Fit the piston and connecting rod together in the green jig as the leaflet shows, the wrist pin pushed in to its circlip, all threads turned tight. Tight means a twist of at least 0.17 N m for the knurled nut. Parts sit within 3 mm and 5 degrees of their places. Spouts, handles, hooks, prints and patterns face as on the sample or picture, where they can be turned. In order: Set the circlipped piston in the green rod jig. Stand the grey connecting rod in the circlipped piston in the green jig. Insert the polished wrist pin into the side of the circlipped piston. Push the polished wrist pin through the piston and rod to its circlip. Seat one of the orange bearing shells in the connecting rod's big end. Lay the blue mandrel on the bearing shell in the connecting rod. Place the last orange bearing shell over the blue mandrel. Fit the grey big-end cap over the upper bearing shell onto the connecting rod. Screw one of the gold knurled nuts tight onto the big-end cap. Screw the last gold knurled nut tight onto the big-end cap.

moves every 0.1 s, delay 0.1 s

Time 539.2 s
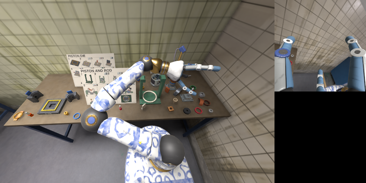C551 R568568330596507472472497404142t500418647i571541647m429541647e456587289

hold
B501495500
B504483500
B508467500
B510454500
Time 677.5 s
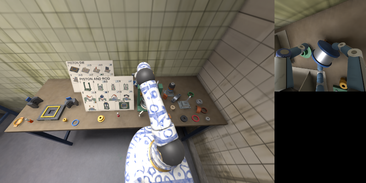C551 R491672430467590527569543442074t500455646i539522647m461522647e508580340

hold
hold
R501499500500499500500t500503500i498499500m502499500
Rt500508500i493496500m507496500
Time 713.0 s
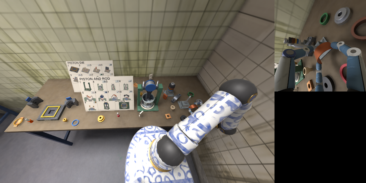C551 R618666351484551585510586450062t500471645i540518646m460518647e588564307

hold
hold
hold
hold
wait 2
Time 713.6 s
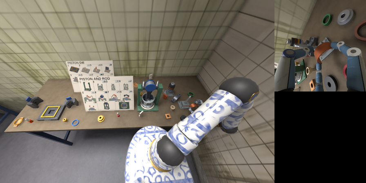C551 R618665351483551585510586450062t500471645i540518646m460518647e587563306

hold
B497503500
B492508500
B486515500
B480521499
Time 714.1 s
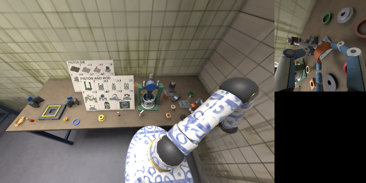C551 R618665351483551585510586450062t500471645i540518646m460518647e587563306

R499499500 B474526499
B470530499
B467533500
B466534500
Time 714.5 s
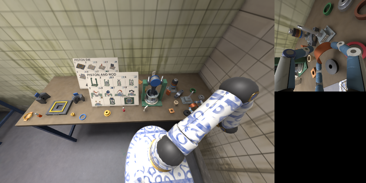C551 R618665351483551585510586450062t500471645i540518646m460518647e587563306

B467534499
B468533499
B471530499
B475525500
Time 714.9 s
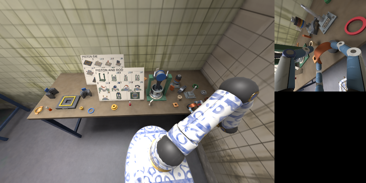C551 R618664352484551585510586450062t500471645i540518646m460518647e588563307

B480520500
B486514500
B493508499
hold
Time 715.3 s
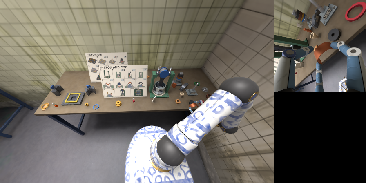C551 R618664352484551585510586450062t500471645i540518646m460518647e588563307

hold
hold
hold
hold
hold
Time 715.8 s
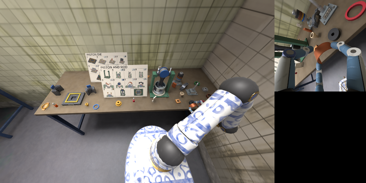C551 R618665351483551585510586450062t500471645i540518646m460518647e587563306

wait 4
R497491502
R494481505500501500500
R490469508
R488460510500501500500
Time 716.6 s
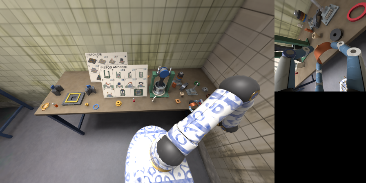C551 R616659353484551585509586450062t500471645i540518646m460518647e582557305

R486454512500501500500
R485452512500501500500
R486451512500502500500
R486451512
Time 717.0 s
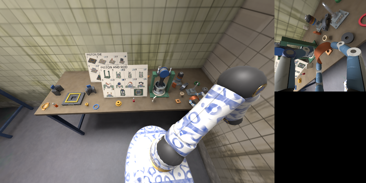C551 R610640358486551585509586450062t500471645i540518646m460518647e566543297

R485452513500501500500
R484452514500501500500
R480454516500502500500
R477458519
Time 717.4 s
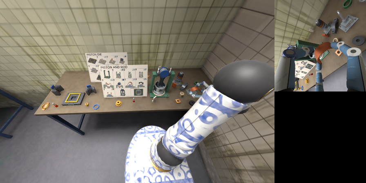C551 R603619363488552585507586449062t500471645i540518646m460518647e551534286

R472465524500501500500
R468471528500501500500
R464478530500502500500
R462485531
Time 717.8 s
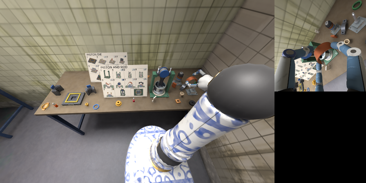C551 R591605374490552585506586449062t500471645i540518646m460518647e541531276

R461490532501502500500
R460492533
R460493533500501500500
R460492533500501500500
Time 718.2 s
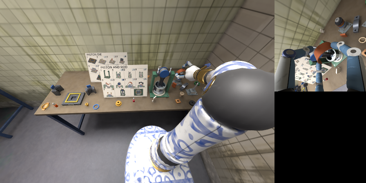C551 R574601387492551585505586449062t500471645i540518646m460518647e538531275

R461493533500502500500
R463494531
R469500525500501500500
R476506519
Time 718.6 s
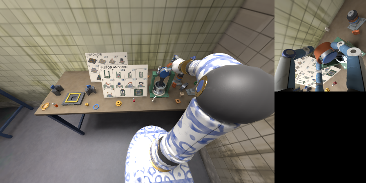C551 R558598401494552585504585448062t500471645i540518646m460518647e537531279

R486511511501501500500
R495512505
R500508500
hold
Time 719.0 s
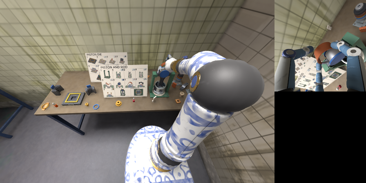C551 R552603405495551586503586449062t500471645i540518646m460518647e537532283

hold
R500499500
hold
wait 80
R500501500
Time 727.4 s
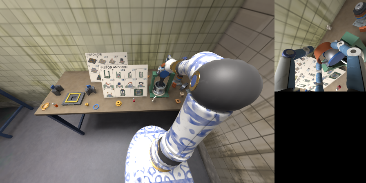C551 R552603405495551586503586449062t500471645i540518646m460518647e537532283

R499506499502499500500
R499511499503499500500
R500513500503500500500
R501514500
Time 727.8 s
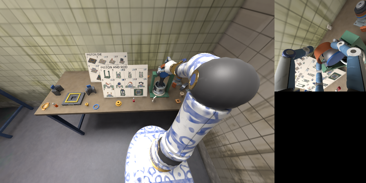C551 R552607405494549587503587451062t500471645i540518646m460518647e537532285

R500514500
R500513500
R500511500
R500509500
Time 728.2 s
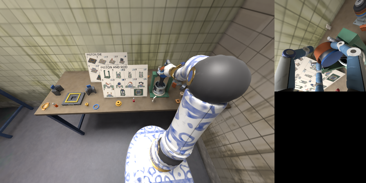C551 R552613405494548587503588452062t500471645i540518646m460518647e537533288

R500505500
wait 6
Ri487496498m513496498
R500499501t500496501i490498499m510498499
R500499502t500488502i497502500m503502500
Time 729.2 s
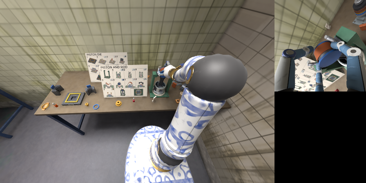C551 R552614405494548587503587452062t500471645i540517646m460517647e537533289

Rt500482502i502505500m498505500
R500498502t500485501i503506500m497506500
R500497502t500491500i503506500m498506500
R500494501i503505500m498505500
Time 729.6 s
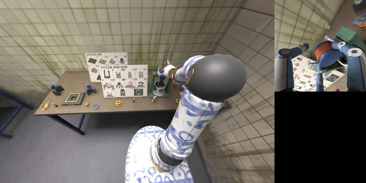C551 R552613405494549587503587452078t500453647i541523646m459523647e537533289

R500490500
R500484498
R500478497i502500500
R500474496i501499500m500498500
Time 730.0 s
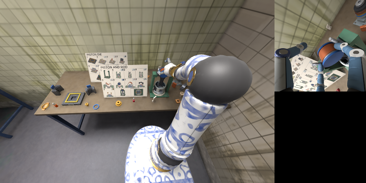C551 R552608404494548587503588452084t500451647i543527646m457527647e537532284

R501474494i499498500
R501477495
R500483496
R500491498
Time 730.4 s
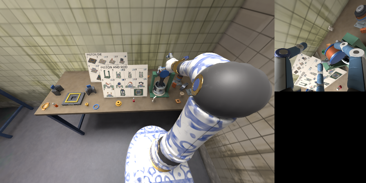C551 R553598402494548587503588452083t500451647i543525646m457525647e536531278

hold
hold
hold
hold
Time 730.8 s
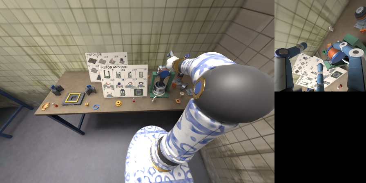C551 R553596402494548587503588452083t500451647i543525646m457525647e536531277

R509500501498502500500t500503500i498498500m502499500
R520501502497504501500t500508500i493495500m507496500
R533502503495506502500t500512500i490494500m510494500
R542503503494508503500t500512500i490494500m510494500
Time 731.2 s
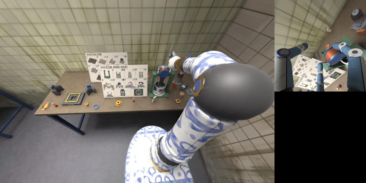C551 R560597403498552585499585448070t500458647i537521646m462522647e537531280

R548504503494510503500t500503500
R550503504494511503500t500504499i495497499m505497499
R551503504493512502500t500502500i499499500m502499500
R550504504493512502500t500501500i499500500
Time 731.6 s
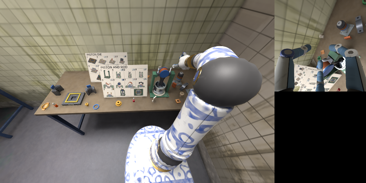C551 R582599404508560580487580441054t500465646i530517646m469518646e540533288

R549508505494513502500t500504499i495497499m505497499
R548513506494514502500t500502500i499499500m502499500
R544521508494514502500i498499500m502499500
R538530510494515502500t500505499i495497499m505497499
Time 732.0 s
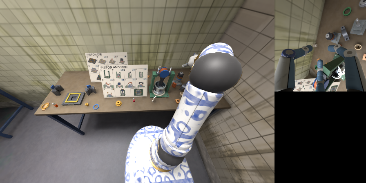C551 R602605407520568571473573437050t500467646i528516646m472516646e544538300

R530538511494515502500t500501500i499499500m501499500
R522543511494514501500t500499501i500500501m500500501
R516546511495513500500m498501501
R513548511496513500500
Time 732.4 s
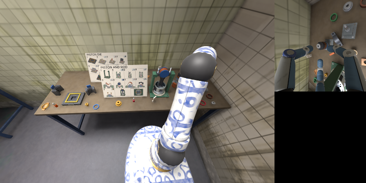C551 R613622411531574559459567438047t500468647i527515647m473516647e544547317

R512549511496513500500i501501500
R512548511496513500500e495534536
R511547511497513500500
R511546511497512499500
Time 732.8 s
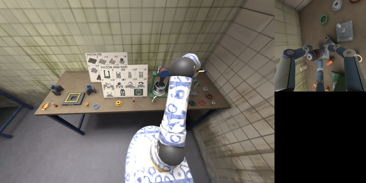C551 R619643416540578548447563443049t500467647i528516647m472516647e542561332

R510541510497511499500
R508534508498509499500
R506524505499505499500
R504516504
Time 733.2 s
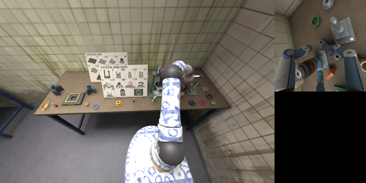C551 R622658419547579540440561448049t500467647i528516647m472516647e540576342

R502509502
hold
hold
hold
hold
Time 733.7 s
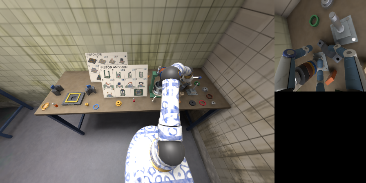C551 R623660420547579540440562448049t500467647i528516647m472516647e541578343

R500509502501500500500
R499518504502500500500
R501524505
R504523505
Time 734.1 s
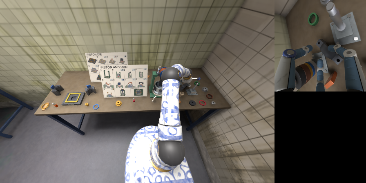C551 R623667421547578541440562450049t500467647i528516647m472516647e542581344

R505521505
R504517504
R503510502
R501504500
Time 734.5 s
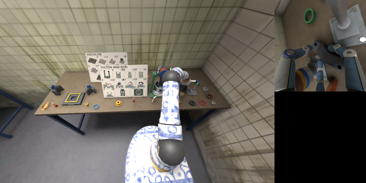C551 R625674423547578541440562450049t500467647i528516647m472516647e545587346

hold
Rt500504500i498499500m503498500
Rt500510500i493496500m508496500
Rt500513500i490494500m511494500
